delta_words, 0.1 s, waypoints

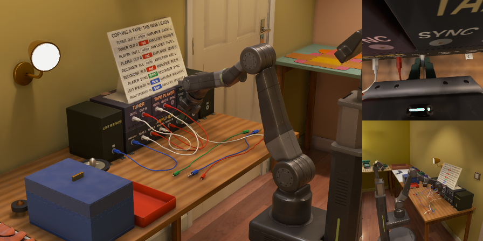R -4 884 2338, -39 87 30, 60 0 80, 11. Base. Camera 1738, 0 35 94, 100 1 0

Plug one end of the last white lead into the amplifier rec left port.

R left 2 down 1 away 1 tipaway 1 tipleft 1 open 10 B499500500
